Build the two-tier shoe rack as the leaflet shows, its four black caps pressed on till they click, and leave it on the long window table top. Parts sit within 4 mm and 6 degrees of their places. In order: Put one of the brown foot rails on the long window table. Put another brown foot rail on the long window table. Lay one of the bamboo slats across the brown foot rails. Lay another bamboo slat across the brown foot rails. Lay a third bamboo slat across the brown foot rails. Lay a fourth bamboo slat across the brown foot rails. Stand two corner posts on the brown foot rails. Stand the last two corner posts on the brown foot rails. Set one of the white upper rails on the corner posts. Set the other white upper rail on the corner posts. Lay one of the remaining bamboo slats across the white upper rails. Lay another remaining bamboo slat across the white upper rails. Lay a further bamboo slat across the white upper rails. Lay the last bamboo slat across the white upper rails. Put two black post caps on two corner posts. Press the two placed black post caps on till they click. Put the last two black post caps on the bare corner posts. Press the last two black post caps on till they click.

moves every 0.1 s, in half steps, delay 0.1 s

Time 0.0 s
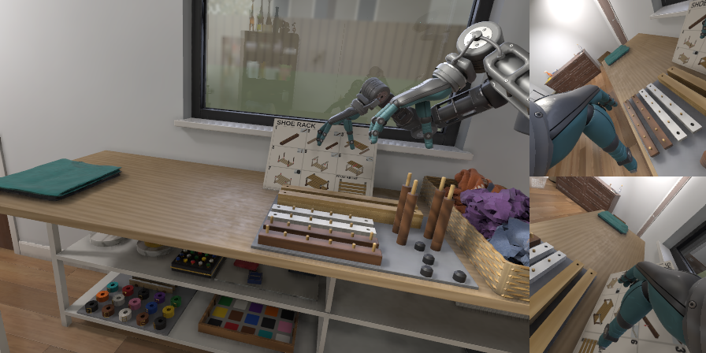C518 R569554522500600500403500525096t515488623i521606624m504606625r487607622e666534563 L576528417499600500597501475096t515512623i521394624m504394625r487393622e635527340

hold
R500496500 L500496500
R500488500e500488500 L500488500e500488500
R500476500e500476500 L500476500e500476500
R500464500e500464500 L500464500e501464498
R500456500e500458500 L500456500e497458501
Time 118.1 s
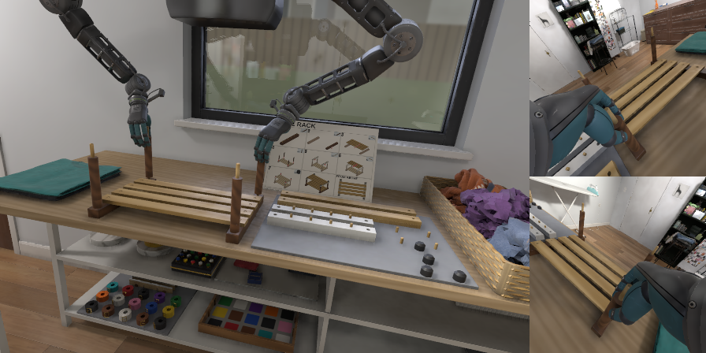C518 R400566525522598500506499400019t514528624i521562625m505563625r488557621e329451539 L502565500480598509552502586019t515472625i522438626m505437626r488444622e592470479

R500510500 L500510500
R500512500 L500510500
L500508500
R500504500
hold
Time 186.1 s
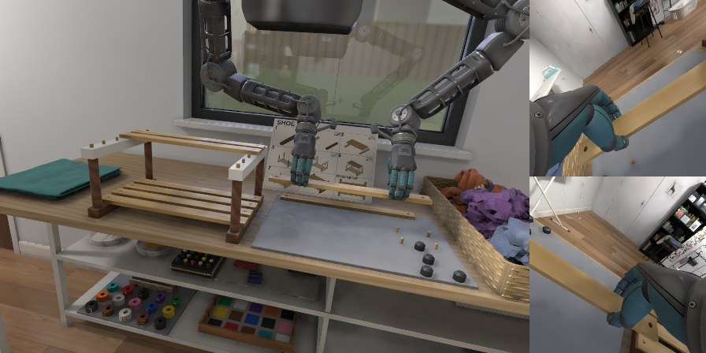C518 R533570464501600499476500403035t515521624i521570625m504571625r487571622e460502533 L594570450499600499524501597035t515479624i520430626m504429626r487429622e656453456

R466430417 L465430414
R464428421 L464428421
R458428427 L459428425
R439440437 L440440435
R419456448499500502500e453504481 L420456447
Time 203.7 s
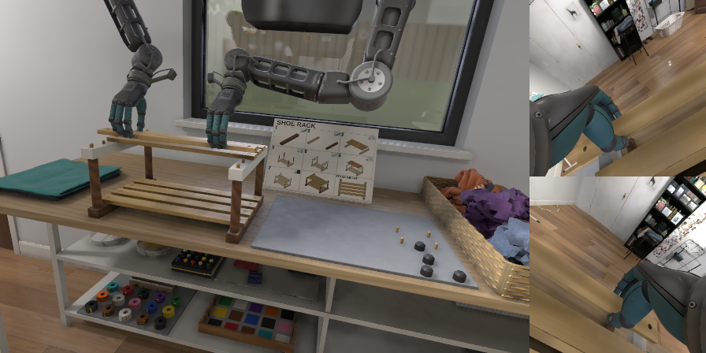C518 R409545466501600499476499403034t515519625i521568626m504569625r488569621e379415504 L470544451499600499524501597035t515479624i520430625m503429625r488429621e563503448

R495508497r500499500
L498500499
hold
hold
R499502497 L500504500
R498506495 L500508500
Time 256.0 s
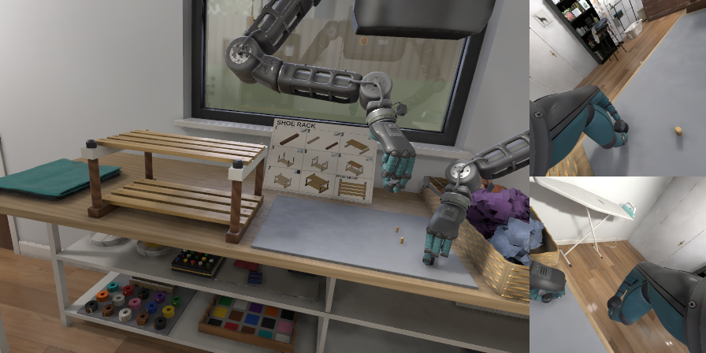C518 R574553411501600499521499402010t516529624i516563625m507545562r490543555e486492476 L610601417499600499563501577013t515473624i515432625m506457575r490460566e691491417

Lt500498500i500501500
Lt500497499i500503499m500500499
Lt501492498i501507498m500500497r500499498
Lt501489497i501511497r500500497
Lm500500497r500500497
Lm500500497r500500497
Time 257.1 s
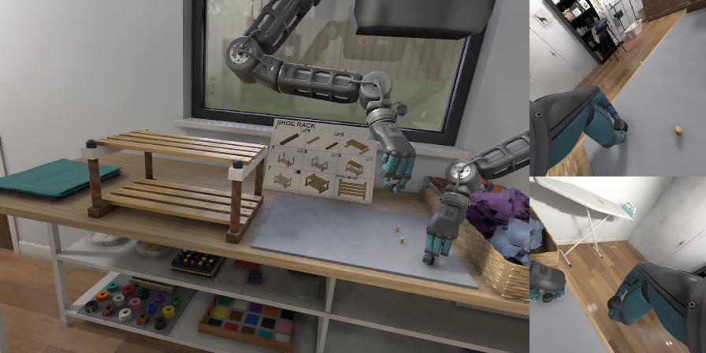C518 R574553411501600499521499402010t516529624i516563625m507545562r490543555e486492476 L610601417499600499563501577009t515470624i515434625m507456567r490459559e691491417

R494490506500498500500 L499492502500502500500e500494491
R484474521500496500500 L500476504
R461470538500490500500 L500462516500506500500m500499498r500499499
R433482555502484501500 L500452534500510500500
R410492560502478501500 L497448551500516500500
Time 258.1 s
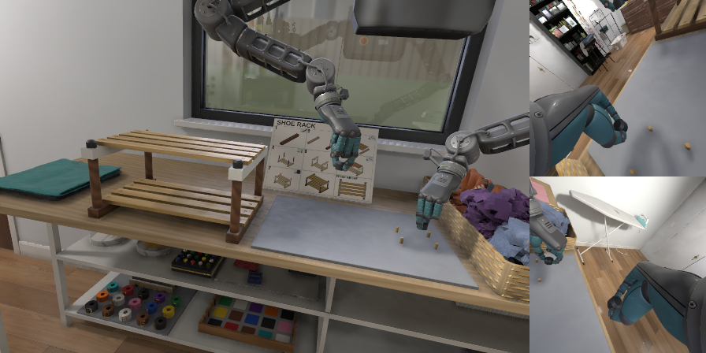C518 R546547430501600499543499410010t516529624i516563625m507545562r490543555e462461492 L610583433499600499576501565009t515470624i515434625m507455563r490457556e698485415

R421496586500480500500 L498444563503520499500
R427496592500480500500 L498444563503522499500
R440496593502482501500 L498448558500520500500e505494496
R451498589502486501500 L498452554500518500500
R459498583500488500500 L498456549500516500500
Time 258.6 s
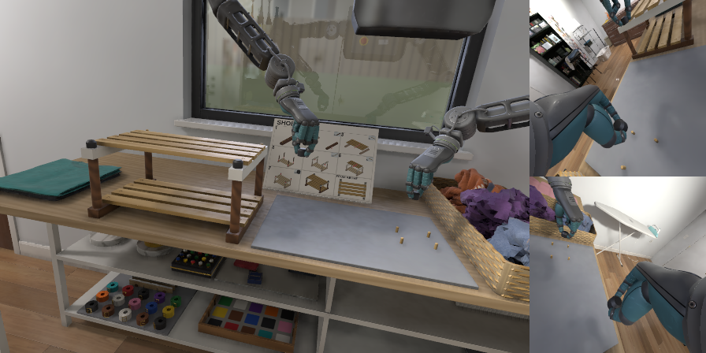C518 R526546452501600499559499419010t516529624i516563625m507545562r490543555e456432501 L609568448499600500587501550009t515470624i515434625m507455563r490457556e701483415

R464498583501488498500e507450520 L499458547500516500500
R467498585500488500500e507454520 L496458548500516500500
R469496590500488500500e506456510 L497456551502516501500
R469496602500488500500 L497450555502518501500e509508521
R465496604501486498500 L498448558500520500500e511508526
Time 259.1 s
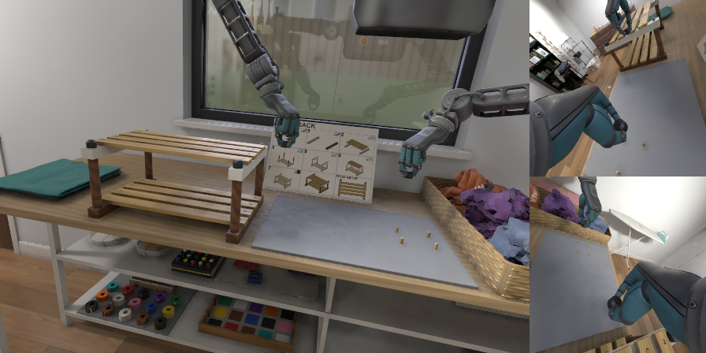C518 R517545474501600499567499426010t516529624i516563625m507545562r490543555e457419505 L608557461499600500593501537009t515470624i515434625m507455563r490457556e701483415

R460496601501486498500 L498454554500518500500e501510519
R457498586500486500500 L497462542500514500500e494510511
R464506560500488500500 L499472531500510500500e498508512
R478510536 L500482521500506500500e504506514
R491506513500496500500 L500492509
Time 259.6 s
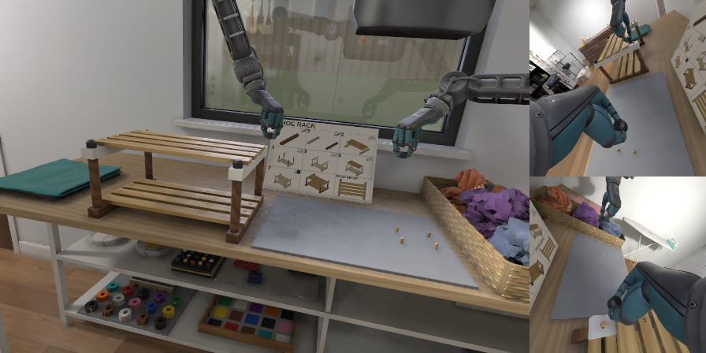C518 R507545497501600500575499434010t516529624i516563625m507545562r490543555e458413503 L608546473499600501597501524009t515470624i515434625m507455563r490457556e702485420

L499498502
hold
hold
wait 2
B500496500
B500489500
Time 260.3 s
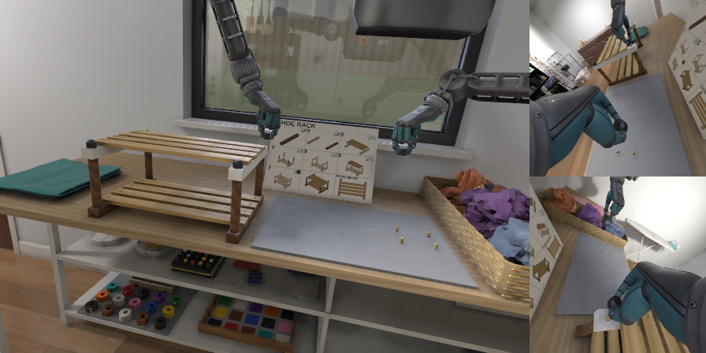C518 R506546499501600500576499435010t516529624i516563625m507545562r490543555e458413503 L607545474499600500597501523009t515470624i515434625m507455563r490457556e702486421

B500479500
B500469500
B500459500
B500451500
B500444500
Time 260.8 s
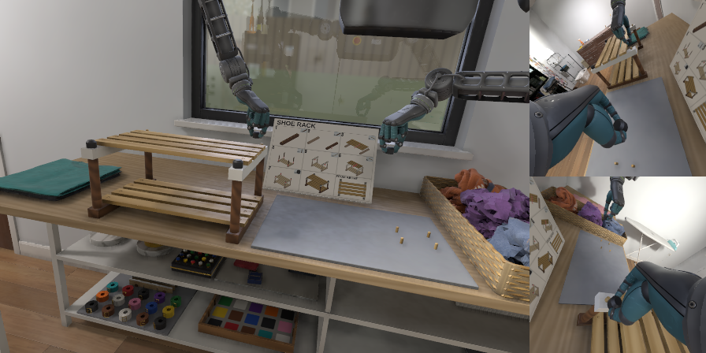C518 R495546502501600500576499435010t516529624i516563625m507545562r490543555e446413506 L596545477499600500597501523009t515470624i515434625m507455563r490457556e691486424

B500439500
B500434500
B501430499
B501427499
R498500499 B500426500
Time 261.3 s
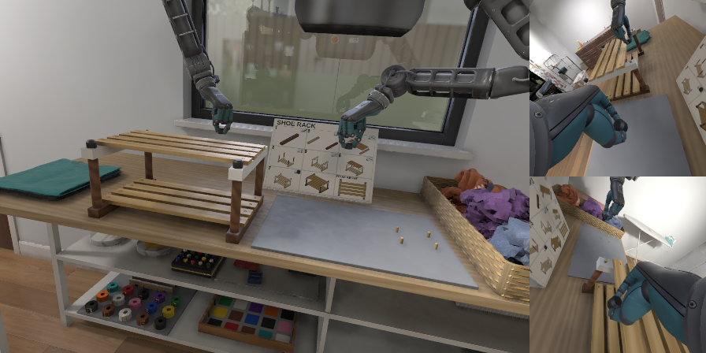C518 R460546510501600500576499435010t516529624i516563625m507545562r490543555e408413515 L561545485499600500597501523009t515470624i515434625m507455563r490457556e652486433

B500427500
B500429500
B500432500
B500437500
Rt502511497i501491498 B501442500
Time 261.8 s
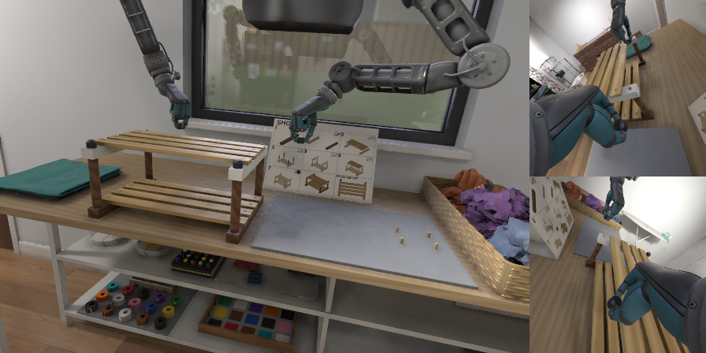C518 R427546518501600500576499435010t516529624i516563625m507545562r490543555e379414522 L529545493499600501597501523009t515470624i515434625m507455563r490457556e624486440

B501449500
B500457500
B500466500
B500475500
B500484500
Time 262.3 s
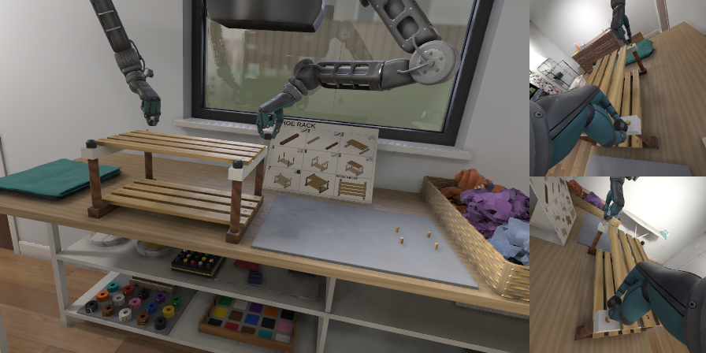C518 R403546524501600500576499435010t516530624i516564625m507545562r490543555e355414528 L505545499499600501597501523009t515470624i515434625m507455563r490457556e600486446

hold
hold
hold
hold
hold
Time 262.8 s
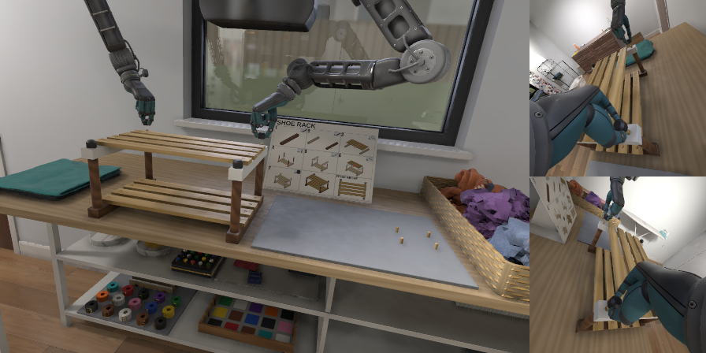C518 R399546525501600500576499435010t516530624i516564625m507545562r490543555e351414529 L501545500499600500597501523009t515470624i515434625m507455563r490457556e596486447

Rt500510498i501489497
hold
hold
hold
hold
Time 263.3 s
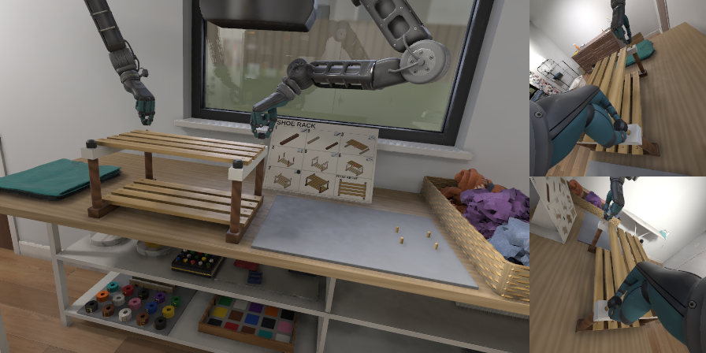C518 R399546525501600500576499435010t515529624i515564625m507545562r490543555e351413529 L501545500499600500597501523009t515470624i515434625m507455563r490457556e596486447

R500504500 L502504501
R502510501 L502510501
R502512501 L502512501
R502512501 L502512501
R500510500 L501510503
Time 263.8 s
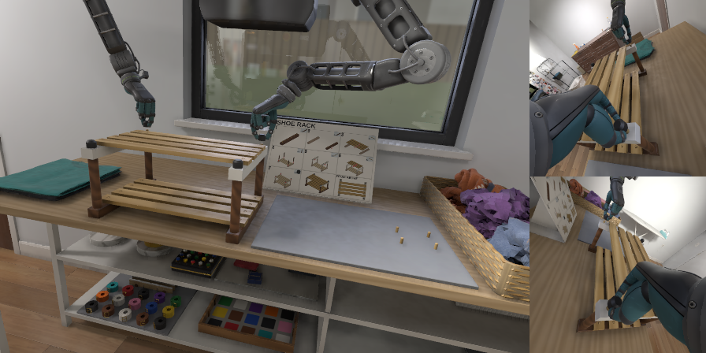C518 R400548525501600500576499435010t515529624i515564625m507545562r490543555e351415529 L501547500499600500597501523009t515470624i515434625m507455563r490457556e596486447

R500510500 L502510501
R500510500 L500508500
R500510500 L500510500
R500510500 L500510500
R498510499 L500510500
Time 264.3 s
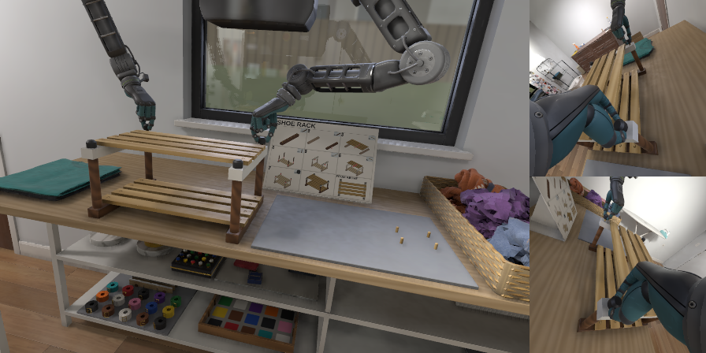C518 R400550525501600500576499435010t515529624i515564625m507545562r490543555e351418529 L501550500499600500597501523009t515470624i515434625m507455563r490457556e596486447

R500510500 L500510500
R500508500 L500508500
hold
R500502500
L500502500
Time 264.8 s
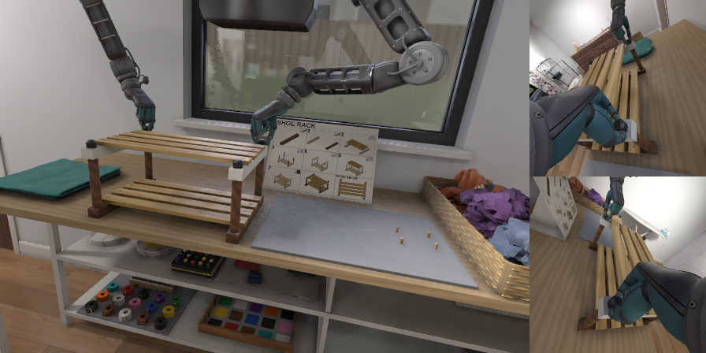C518 R400552525501600500576499435010t515529624i515564625m507545562r490543555e350420530 L501551500499600500597501523009t515470624i515434625m507455563r490457556e596486448

hold
Rt500507498i501493498 Lt500493498i501508498
Rt500502500i500498500 Lt500498500i500502500
Rt500499500i500501500 Lt500501500i500499500
Rt500497500i500503500 Lt500503500i500497500
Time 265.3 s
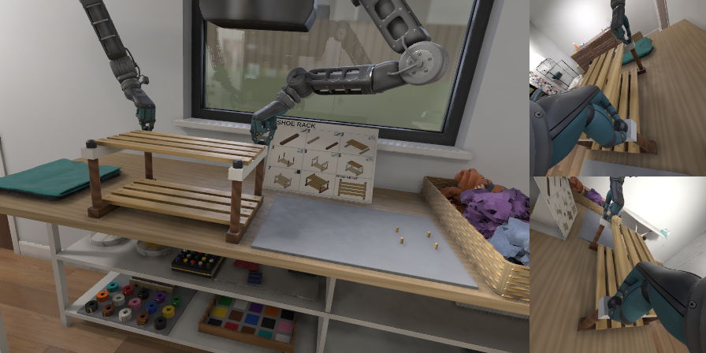C518 R400552525501600500576499435011t515529624i515565626m507545562r490543555e350420530 L501552500499600500597501523011t514471624i515434625m507455563r490457556e595486448

Rt500495500i500505500m500500501r500500501 Lt500503500i500497500
Rt500495500i500506500m500499505r500498505
Ri500503500m500499506r500497506 Lt500503500m500501504r500501503
Rm500500506r500498507 Lt500503500i500499500m500501507r500502506
Rm500500506r500499505 Lm500501507r500502506
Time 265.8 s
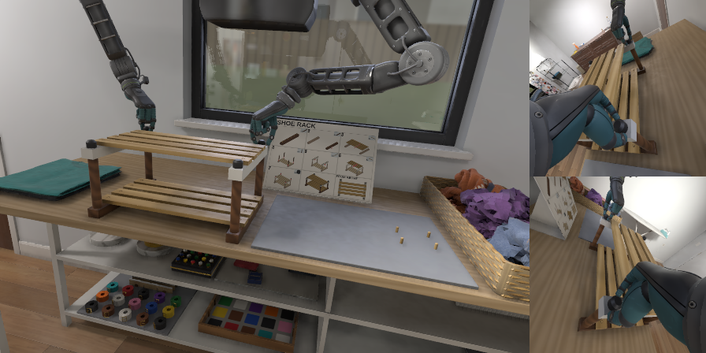C518 R400552525501600500576499435019t515523624i515571625m507544568r490540561e350420530 L501552500499600500597501523016t514475624i515431625m507456565r490458558e595486448

Rm500500502r500500504 Lt501502500i500499500m500500506r500501506
R500498500m499500502 L500498500m499500504r500500504
R500488500m499500502 L498488499r500500503
R500476500 L496478498m500500502
R500474500m500500502 L496476498498500499500
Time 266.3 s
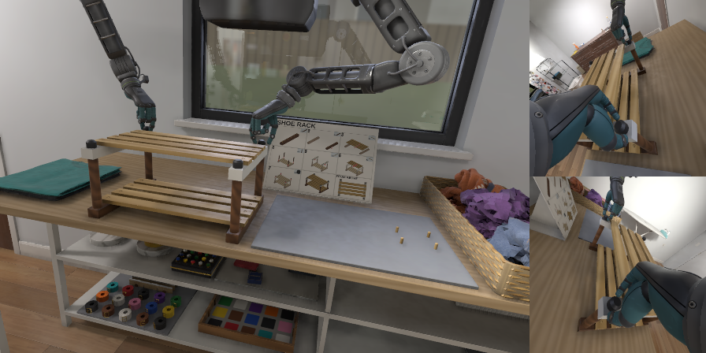C518 R400551525501600500576499435020t515523624i515571625m506544572r490540566e350419530 L501550500499600500597501523019t515477624i515429625m506457573r490460565e596486448

R500478500 L498480499
Rm500500501
R500496500 L500496500
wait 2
Rt500505500i500495500 Lt500496500i500504500
hold
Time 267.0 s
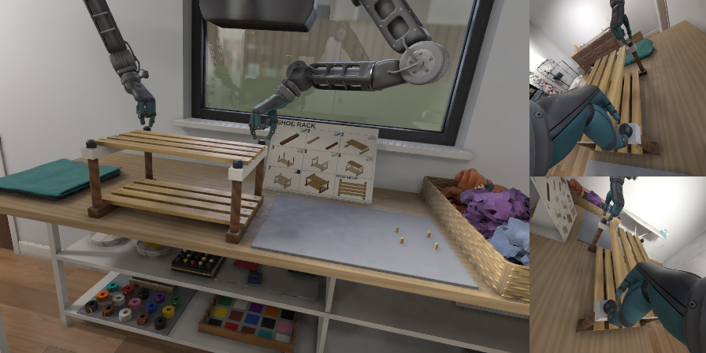C518 R400547525501600500576499435019t515523624i515571625m506544574r490540566e351415529 L501547500499600500597501523019t515477624i515429625m507457574r490460566e596486448

Rt500505500i500494500 Lt500496500i500504500
Rt500504500i500494500 Lt500497500i500504500
Rt500504500i500494500 Lt500497500i500504500
Rt500504500i501494500 Lt499497500i500505500
Rt500504500i501494500 Lt499497500i500505500
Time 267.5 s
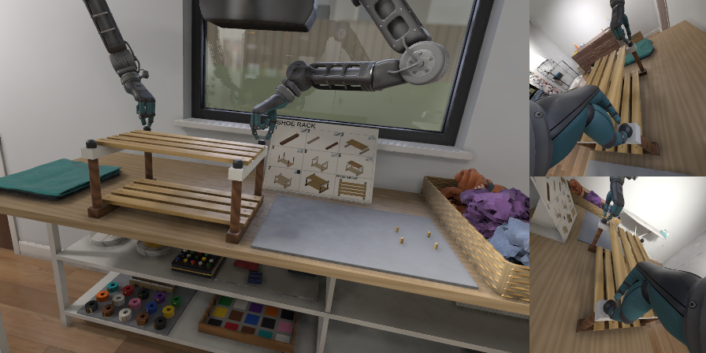C518 R400547525501600500576499435007t515530624i515561626m506544574r490540566e351415529 L501547500499600500597501523010t515471624i515436625m507457574r490460566e596486448

Rt500504500i501494500 Lt500497500i501505500
Rt500504500i500494500 Lt500497500i500505500
Rt500504500i501494500 Lt500496500i500505500
Rt500505500 Lt500496500i500505500
Rt499505500i500497499 Lt500496500i501505500
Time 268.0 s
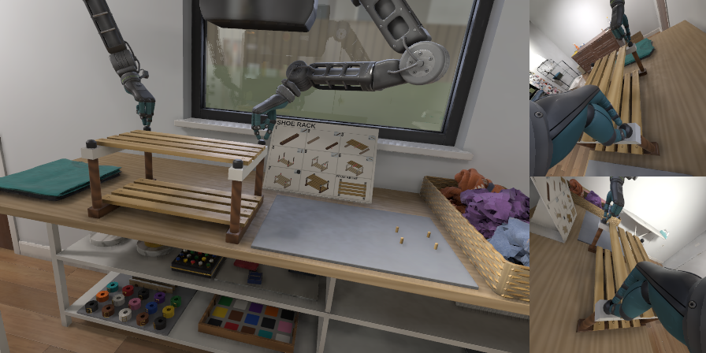C518 R400547525501600500576499435000t515536624i517553626m506544574r490540566e351415529 L501547500499600500597501523001t515466624i516443626m507457574r490460566e596486448

Rt500505500 Lt500496500i501505500
Rt500503500i500499500 Lt500496500
Rt500504499i500499500 Lt500496500
Rt500505498i500497499 Lt500496500
Rt501506498i501495498m500500498r500500498 Lt500498500i500503499
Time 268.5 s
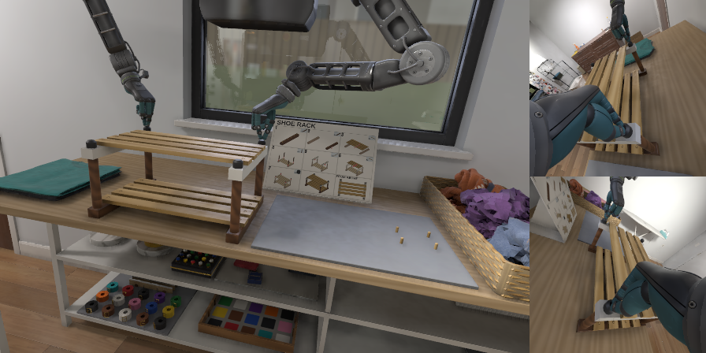C518 R400547525501600500576499435000t515539625i517551626m506544574r490540566e351415529 L501547500499600500597501523000t515461624i517448626m507457574r490460566e596486448

Rm500500497r500500497 Lt501492497i501510496m500500499r500500499
Rt500504499i500498500m500500497 Lt501492497m500500497r500500497
Rt501503499i500501500m500499499r500500499 Lt501496498i501505498
Rt500504499i500499500m500499501r500500501 Lm500500497r500500497
Rt501506498i501496498m501500500r500501500 Li501504499m500500497r500499497
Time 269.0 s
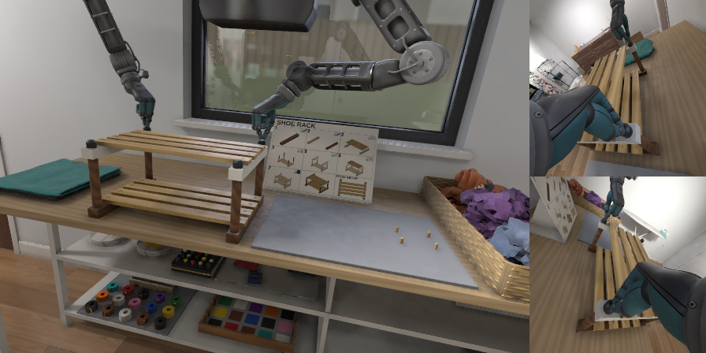C518 R400547525501600500576499435000t515539625i517552625m506544571r490540563e351415529 L501547500499600500597501523000t515460624i517449625m507457571r490460563e596486448

Rm500500498r500501499 Lt500496499r500499498
R501500498r500501498 L497500501m500499498
R501502498i501495499m500500498r500500498 L497502501e494502494
R501508498 L499506502e494502494
R500512500 L500512500
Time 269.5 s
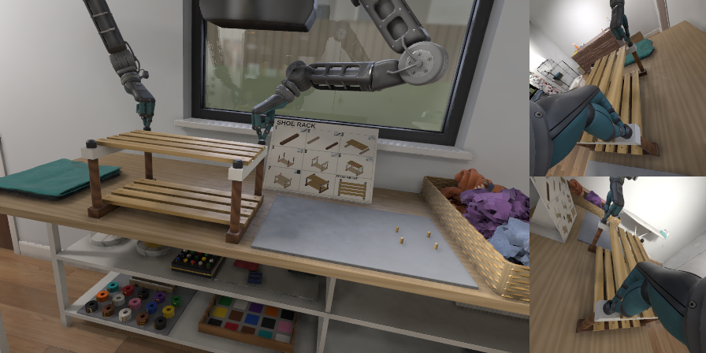C518 R400547525501600500576499435000t515541624i517552626m506543569r490541561e351415529 L501547500499600500597501523000t515461624i517449625m507456568r490459561e595486448

R502514501t500504499i501492497m500500499 L502512501i501505498
R500516500t501508498i502489496m500501500 L503516499t501493498i501508497m500501501r500500501
R499518502m500500501r500500501 L505518498
R499520502t501509497i501489496 L505520498t501492497m500500501
Lt502491498i502509497m500500501
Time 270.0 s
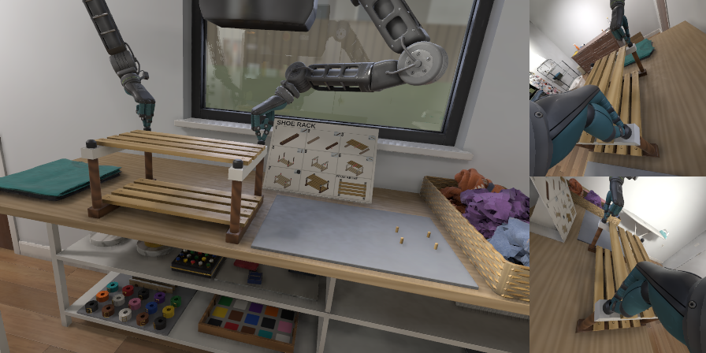C518 R400548524501600500576499435000t515539625i518551626m506544569r490541562e351416529 L500548500498600500597502523000t514462624i517449625m507457569r490459561e595486447

R501516503 L505516498
R500504500 L505504498
R500492500 L505494498
R500490500 L503492499
Rt501509497i501493497 Lt501493497i500508497r500500501
Rt501510497i501492497 L500498500t501492497i500509497
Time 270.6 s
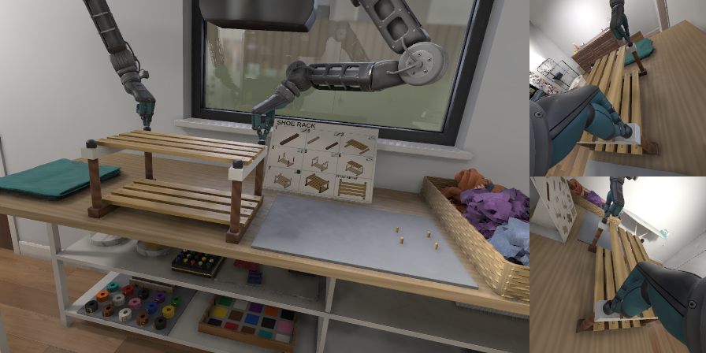C518 R400547525501600500576499435000t514540624i517550625m506544570r490541562e351415529 L501547500499600500597501523000t515460625i518450625m507457570r490459561e595487448

Rt502512496i502490496 Lt501490496i500510496r500501500
Rt502512496i502489496m500500499r500500499 Lt502489496i502511496m500500499r500500499
Rt502513496i502487495 Lt502492498i501505498
Rt502514495i502486494m500500499r500500499 Lt502491498m500500501r500500501
Rm500500498r500501498 Li500505498m500500501r500500501
Rt502504499i501496499m500500497r500500497 Lt501497499i500498500
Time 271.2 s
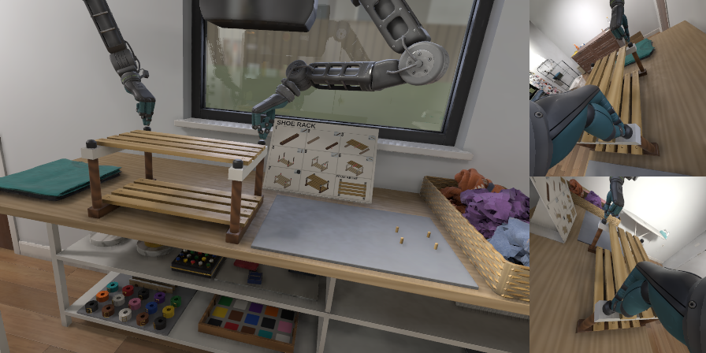C518 R400547525501600500576499435000t514541624i517550625m506544569r490541561e351415529 L501546500499600500597501523000t514462625i517452625m507457570r490459562e595486448

R500500500t502503499i501497499r500501498 Li500497501m500500501r500500501
Ri501497499m500500499 Lt501497499m500500503r500501502
Rt501503498m500500501r500500501 Lt501496499i500499500r500501502
Rt501501499i500501500m500500503r500499503 Lt501495498i500502499m500500501r500500501
Rt501502499m500500504r500499504 Lt501495499
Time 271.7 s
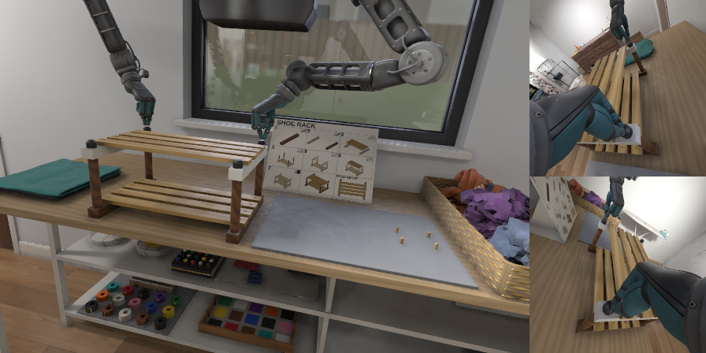C518 R400547525501600500576499435000t514539624i518549625m506544567r490542559e351415529 L501546500499600500597501523000t514461625i517450625m507457573r490460564e595486448

Rt501504499i500500499 Lt501496499i500499500
Li500499500
Lt501496499i500498500
Rr500500499
Lt501497499m500500501r500500501
hold
Ri500501500
Lt501496499
Li500499500
Lm500500499r500500499
Rt500504498
Li500498500
hold
Rm500500499
hold
